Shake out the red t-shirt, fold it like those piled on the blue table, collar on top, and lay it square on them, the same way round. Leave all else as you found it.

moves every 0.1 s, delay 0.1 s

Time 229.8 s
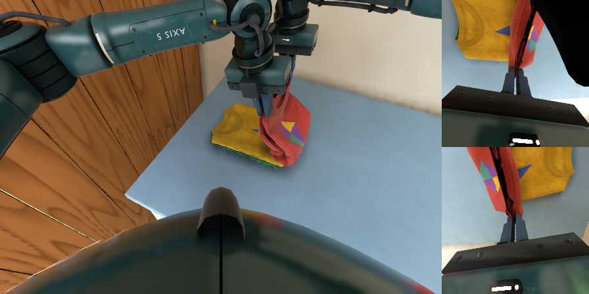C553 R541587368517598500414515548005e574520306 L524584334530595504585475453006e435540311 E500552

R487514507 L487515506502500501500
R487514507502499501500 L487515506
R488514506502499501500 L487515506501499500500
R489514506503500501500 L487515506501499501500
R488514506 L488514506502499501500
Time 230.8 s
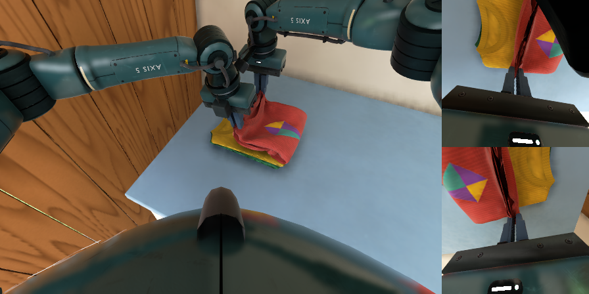C553 R529602374514599507412509547005e563530310 L511600341528595511586480454006e425547310 E500552

R490514506 L490514505502500501500
R491512505502500501500 L491512505502499501500
R494508503 L494507502
hold
L500500500
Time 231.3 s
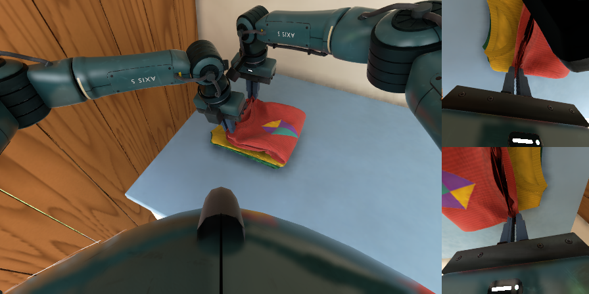C553 R524608376512599509412506547005e558535311 L507605343526596513587482454006e422550309 E500552

hold
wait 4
R498503502 L498503501
R495506503 L495507502501500501500
R494508502501499500500 L494509502
R494508502501499501500 L494508502500500501500
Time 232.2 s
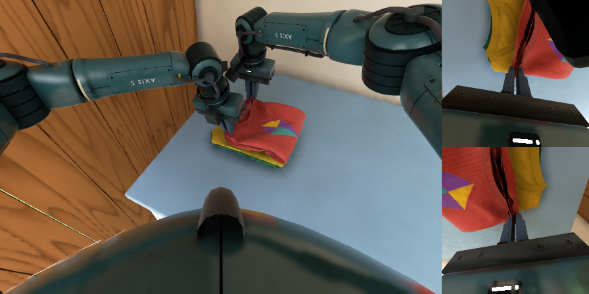C553 R523610377512599509412506547005e556536311 L506607343526596514587484454006e421550308 E500552

R495508503 L494507502500500501500
R495508503500500501500 L494507503
R494508503501500501500 L495507503501500501500
R494507503 L495508502
R495507503 L495508502500500501500
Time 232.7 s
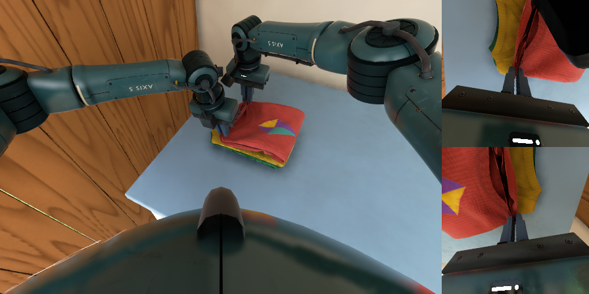C553 R520614379510599511412504547005e552540311 L503611345524596515587485454006e420552308 E500552

R495508502500500501500 L494507502500500501500
L496505501
R499501501
hold
hold
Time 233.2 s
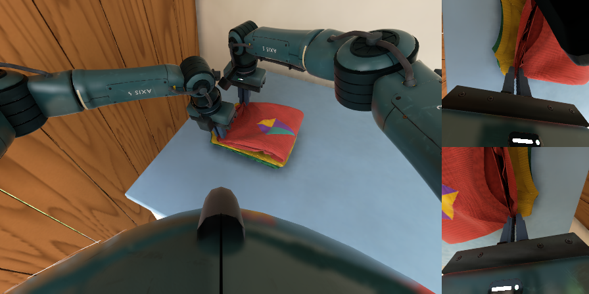C553 R519616379509599511412503547005e550542311 L501614346524596515587486453006e419553307 E500552

hold
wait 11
R500501500500500500510 L500501501500500500510
hold
L500500500
hold
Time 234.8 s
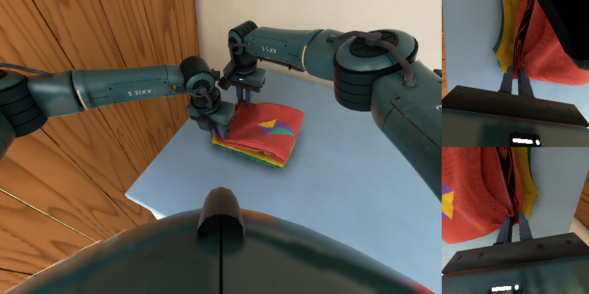C553 R519616379509599510412503547015e550542310 L501614346524596515587486454016e419553307 E500552

hold
hold
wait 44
R500500501500500500508 L500500500500500500507
R499500501 L499500500
R498500501500500500510 L498500501500500500509
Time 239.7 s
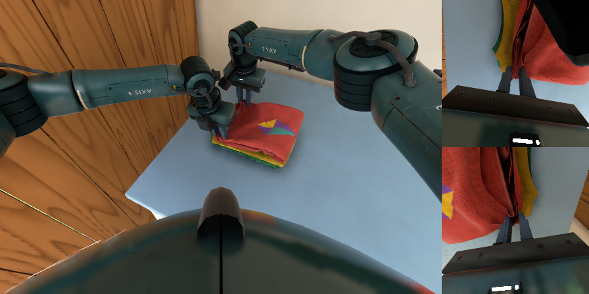C553 R519616380509599511412503547023e549543310 L501614346524596515587486454023e419553307 E500552

R496500501 L496500502
R495500502500500500508 L495500503500500500508
R494500503 L494500503
R494499503 L494499503
R493499503502500501497 L493499503500500501500
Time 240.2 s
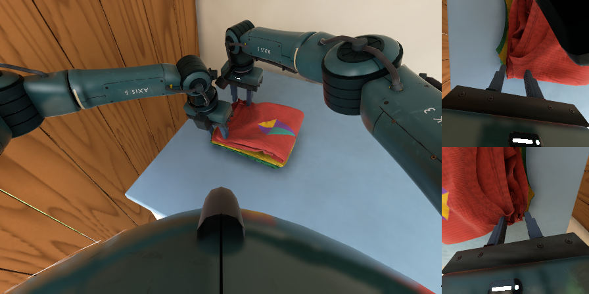C553 R517616380509599510412503547038e545544310 L499614347524596515587486453038e418553307 E500552

R492499504503500501500 L493499504501500502500
R493498505503500501500 L492499504501500502500
R491499505503500502500 L490499504501500502500
R490498505504500502500 L490498504501500502500
R490498504504500501500 L492498504501500502500
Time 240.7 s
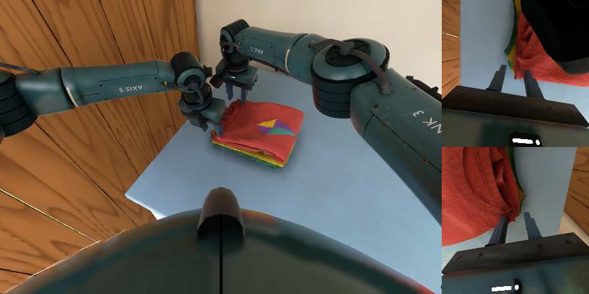C553 R512616383507599516412499547035e542544309 L494613349520596517588490453038e415551306 E500552

R492497504503500501503 L493497504501500502500
R494497503503500502500 L493496504501500502500
R495495503503500502500 L494494503501500502500
R497492502 L496492501501500502500
R496488501501500501500 L496489499501500502500
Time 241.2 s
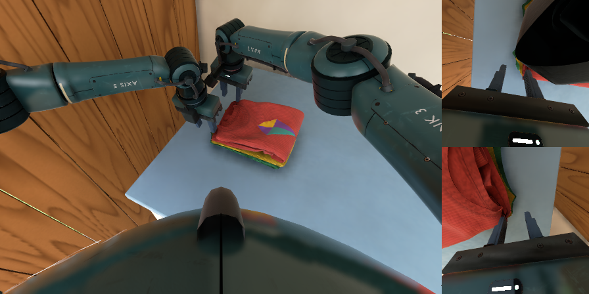C553 R508613385504598522412494547038e542543309 L490611351517597519588494453038e414549306 E500552

R496484501501500502500 L495485499501500502500
R497480501501500502500 L495480498501500502500
R498478500501500501500 L496478496501500502500
R498476500502500501500 L496476496501500502500
R498476499 L496476496501500502500
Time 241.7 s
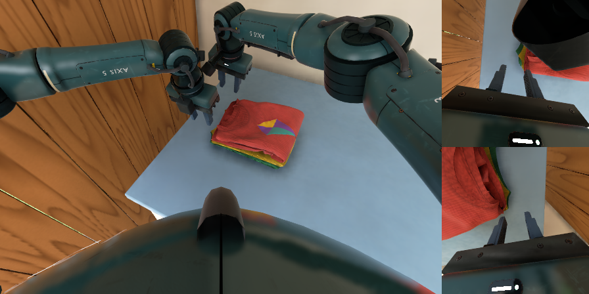C553 R506603385502597524412490547038e546535310 L488601350513597521588498453038e412543306 E500552

R500484500 L498483497
R500495500 L499494499500500501500
L500500500
hold
hold
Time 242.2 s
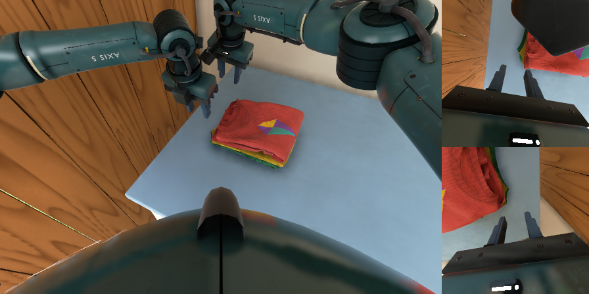C553 R506598385502597525412490547038e547533310 L487595349511597521588500453038e412541306 E500552

hold
R518501491498500500496e526489500 L518501494499500500496
R537501482497499500492e549481501 L536501489498499501492
R544500480496500500500e551483497 L543501487498499502500
R540502480495500500495e543490495 L539501487498500501496
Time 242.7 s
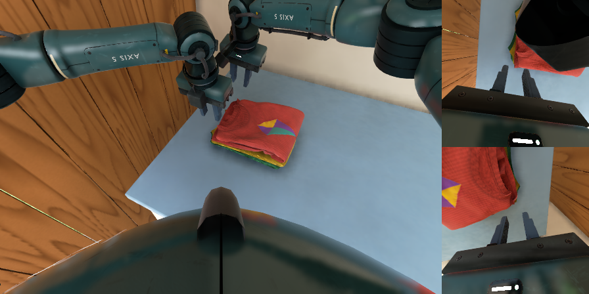C553 R518598379501598521412491547030e562527310 L499596345510598519589501454030e422541309 E500552

R535503482495499499500e536492493 L534502488498500501500
R533503484496499499497 L533503489498500501496
R531503485496500500500 L531503490497500501500
R528504486495500500496 L527504490497499501496
R524505488495499499500 L523504491498499501500
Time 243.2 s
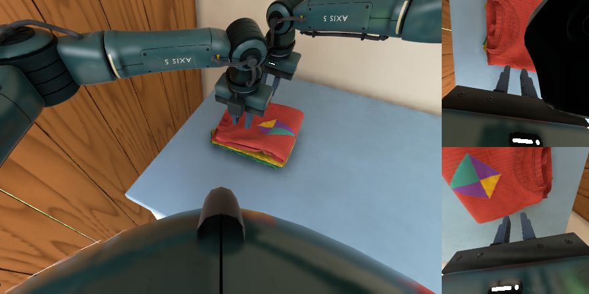C553 R536600370502599513411495546018e580525306 L517597338507599514589500454018e439541312 E500552

R521505490496499499496 L520505492498500501496
R518505491496500499500 L518505494498500500500
R515506493496500499500 L515506494498500500500
R512510494 L512509494
R510513495 L510513495
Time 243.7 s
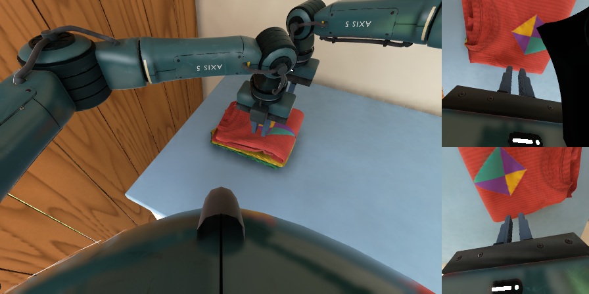C553 R545603365503600507411500545014e586526303 L526601334506599511589500454014e449543311 E500552

R508515496 L508515496500500500500
R506515498 L506516497
R503514499 L503515499
R502513499 L501513499
R501512500 L501512499
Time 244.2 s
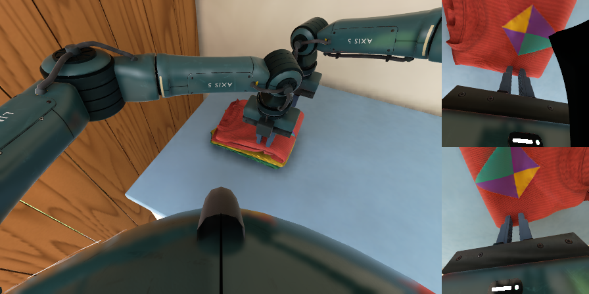C553 R548611364503600507411500546014e588529303 L529609333506599511589500454014e452547311 E500552

R501512500 L501512500
R501512500 L501511500
R500511500 L500510500
R500509500 L500509500
R500508500 L500508500
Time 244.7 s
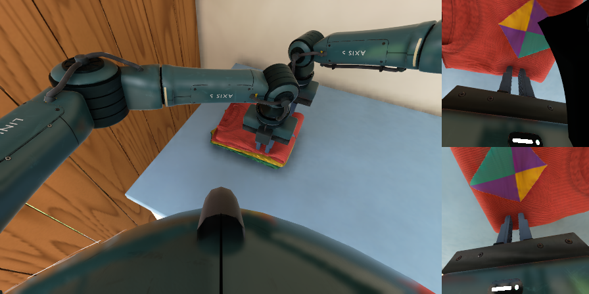C553 R549617364503600507411500546014e587533304 L529615333506599511589500454014e453550310 E500552

R501507500 L500506499
L500505500
R501504499 L500504500
R500504499499500500500
hold
hold
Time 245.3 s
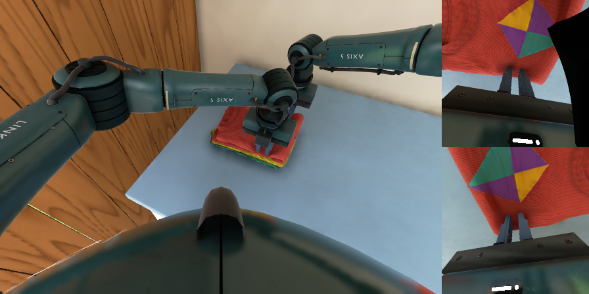C553 R549618364503600507411500546014e587533304 L530616333506599512589500455014e453551310 E500552

R501499500 L500498500
R501494500 L500493500
R500490499 L500489500
R500486499 L500486500
R500484500 L499484500
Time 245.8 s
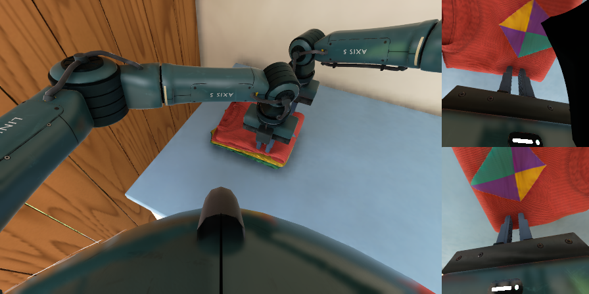C553 R549614364503600506411500546014e588531303 L529611333506599511589500454014e453549310 E500552

R500483500500500500505 L499484499500500500505
R502482499 L499483498501500500500
R505481497500500500505 L497481497502500500505
R508478496 L494479495502500499500
R511477494500500500506e511485491 L492477493502500499506
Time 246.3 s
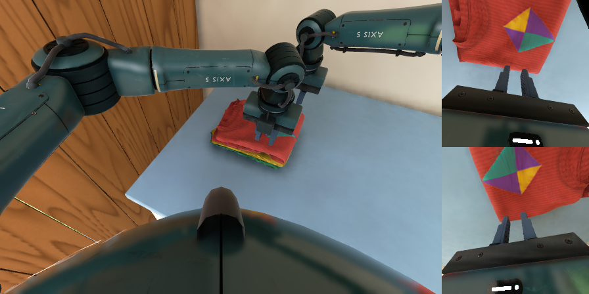C553 R550605363503600506411500545024e590527302 L528603331506599513589500454024e451544311 E500552

R515475493e513484489 L490476492502499499500
R515476492 L490477492502500499500
R509485495 L494486495
L498495498
R500501500
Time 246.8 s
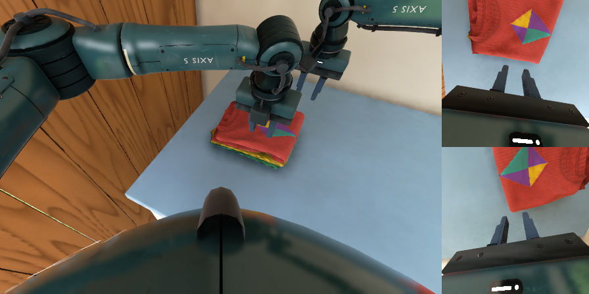C553 R556593360503600507411500546030e597520296 L524592328508598516589500454030e444538312 E500552

hold
R502499497500500500505 L502502502500500500497
R514493483 L507508509499500500500
R526486468500500500510 L513514517498500501497
R531484462 L515516519498500501500
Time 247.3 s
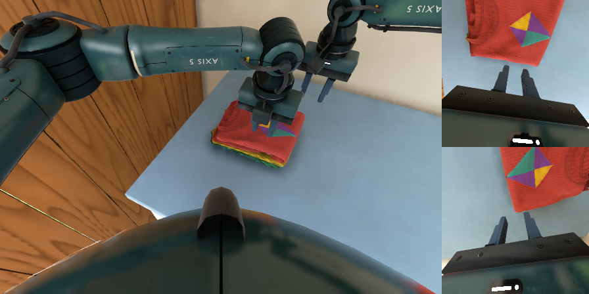C553 R562590352503600507411500545041e604518290 L527595332507599514589500455024e448540311 E500552

R529485463499500500506 L515516519499500501497
R527485466 L512516517499500501500
R526486467499500500505 L511515514499500500497
R525487469 L508514511499500500500
R523488471500500500506e520504468 L506513507499500501500
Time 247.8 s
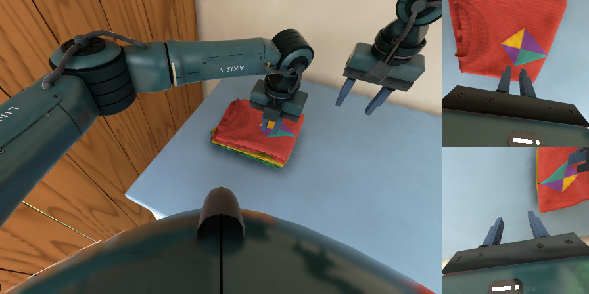C553 R577582334503600506411499545052e621518271 L534604340506599512589500454018e459544310 E500552

R521489474e517503469 L504512504
R519490476499500500505e514507473 L502513502
R517491478 L501514501
R515492481499500500506 L501513501
R513493483 L501512501
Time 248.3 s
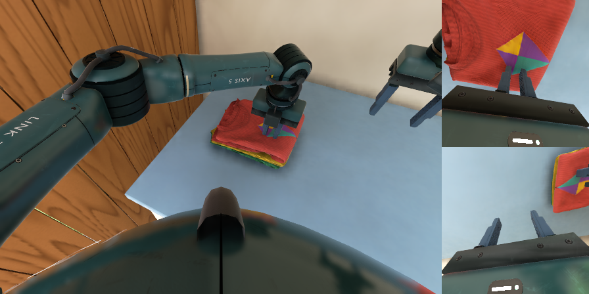C553 R587576321502600506411499545069e628523255 L535611342505599511589500455018e462548308 E500552

R511494485500500499505 L501511501
R509495489 L500510501
R507496491500500500506 L500509501
R505497494 L500507501
R503499497 L500506501
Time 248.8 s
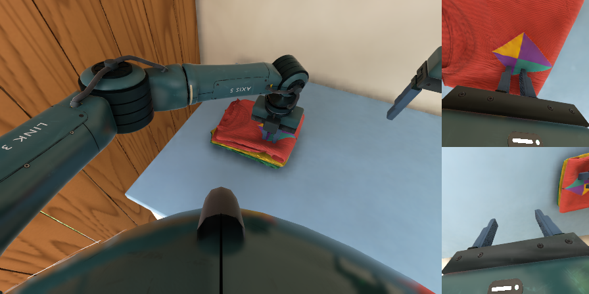C553 R592574315503600507411499545080e631527249 L536615342506599511589500454018e463550308 E500552

R502500499 L500506501
hold
hold
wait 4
R501501502
hold
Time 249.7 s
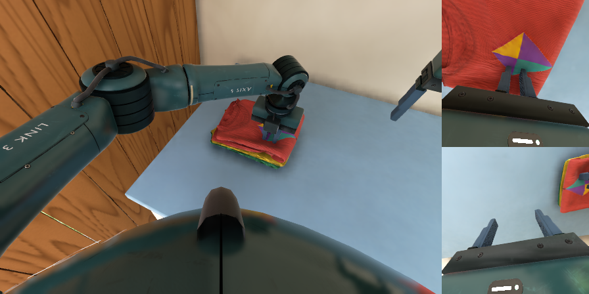C553 R592573314503600507411500545080e631528248 L536615342506599511589500454018e463550308 E500552

hold
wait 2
L500500501
L500493501
R500500501 L500489501
L500486500
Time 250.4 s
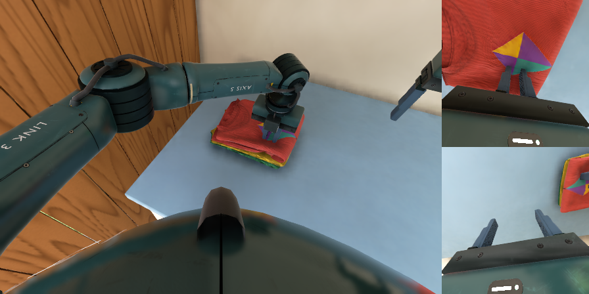C553 R592574314503600506411500545080e631527248 L535613342505599511589500455018e463549308 E500552

L499484499
L499484499500500500507
L499484499500499500500
L497483497500497500513
L495483493501497499500
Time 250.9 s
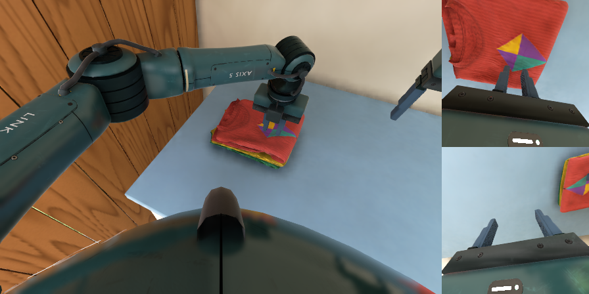C553 R592574314503600507411500545080e631527248 L535604341505599512590501456029e461544309 E500552

L493483490501497499508
L489483487501497500500
L487482485501497500508
L485482482500497500500
L483482479500497500507
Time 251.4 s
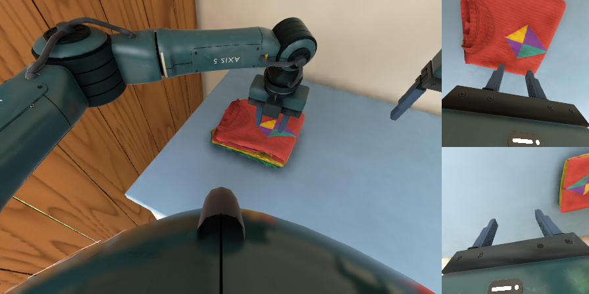C553 R592574314503600507411500545080e631527248 L530595336505599514592500460049e453540311 E500552

L481482476501498499500
L479481474501498499508
L477481472500497500500e476494500
L476481470500497500508
L474481468500497500500
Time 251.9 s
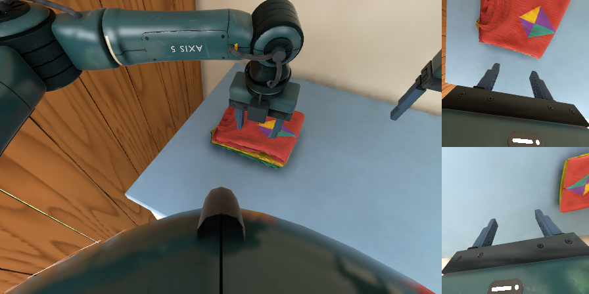C553 R592574314503600507411500545080e631527248 L517584320506599515594500466068e437534312 E500552

L472480466500497500508
L471479464501497500500
L472481465501497500500
L483489478
L494496493
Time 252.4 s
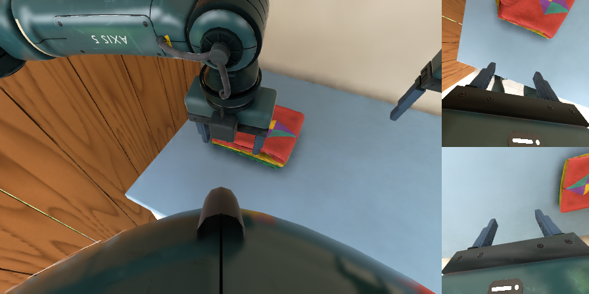C553 R592574314503600507411500545080e631527248 L502574302505598518596500471080e425528310 E500552

hold
hold
R500500500
hold
hold
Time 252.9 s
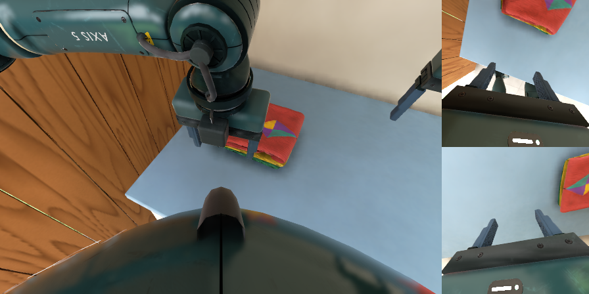C553 R592574314503600507411500545080e631527248 L501573301505598517596500471080e425528309 E500552

hold
hold
hold
hold
hold
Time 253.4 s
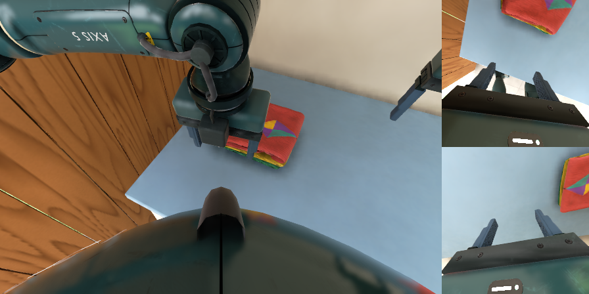C553 R592574314503600507411500545080e631527248 L501573301505598517596500471080e425528309 E500552

done
